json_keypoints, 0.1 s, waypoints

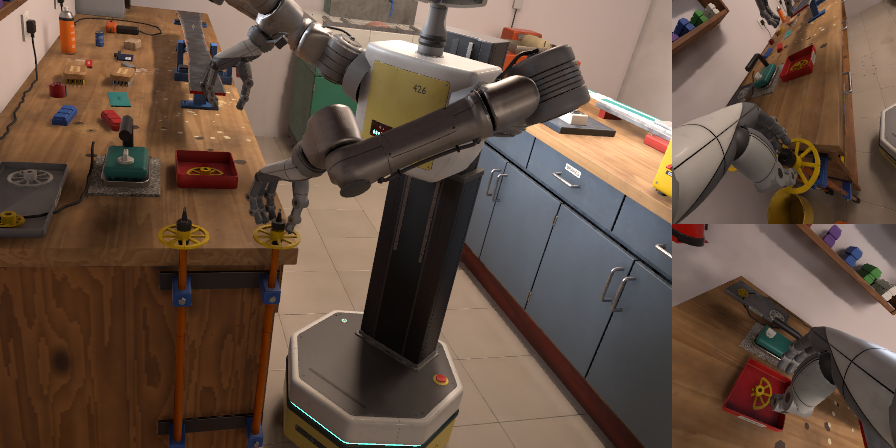R 429 -279 1056, 0 0 -100, 76 -65 0, 40, tips 14 22 134, 24 78 136, 7 79 136, -11 79 132. L 595 71 952, 0 0 -100, -4 100 0, 37, tips 14 -25 134, 25 -78 135, 6 -78 135, -11 -78 132. Base. Camera 1332 740 1450, -72 -53 -44, -64 76 14
{"right": {"points": [429.5, -279.4, 1176.3, 406.4, -259.8, 1056.4, 452.1, -298.3, 1056.1], "thumb": [13.9, 22.5, 134.2], "index": [24.4, 78.2, 135.9], "middle": [6.6, 78.6, 135.6], "ring": [-11.2, 78.8, 131.6]}, "left": {"points": [595.0, 71.0, 1072.1, 593.8, 99.4, 952.1, 595.8, 42.7, 952.1], "thumb": [14.3, -24.7, 134.0], "index": [25.3, -77.6, 135.3], "middle": [6.1, -77.7, 135.4], "ring": [-10.9, -77.6, 131.5]}, "base": [0.0, 0.0, 0.000]}

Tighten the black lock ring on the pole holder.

{"right": {"points": [429.3, -279.3, 1176.5, 406.0, -259.4, 1056.6, 452.3, -298.5, 1056.4], "thumb": [14.3, 23.0, 134.1], "middle": [6.6, 79.3, 135.6]}, "left": {"points": [594.7, 71.6, 1072.3, 594.1, 93.5, 952.2, 595.1, 48.3, 952.5], "thumb": [15.3, -29.8, 134.0], "index": [25.3, -69.7, 135.3], "middle": [6.1, -69.8, 135.4], "ring": [-10.9, -71.5, 131.5]}}
